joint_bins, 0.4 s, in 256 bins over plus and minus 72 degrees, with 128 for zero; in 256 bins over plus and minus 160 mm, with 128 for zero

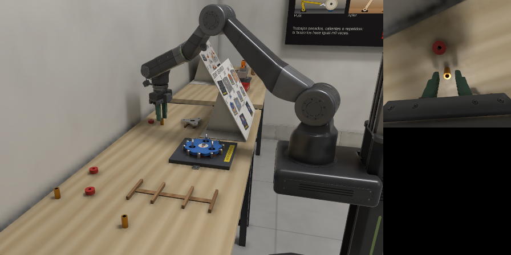R joints 16 62 53 0 65 1, 681 -243 38, 0 -1 -100, -28 -96 1, 32. Torso joints 485. Base. Camera 184 1013 494, 26 -90 -35, -96 -27 0

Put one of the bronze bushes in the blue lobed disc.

128 128 128 128 128 128 16 128 128 128 128
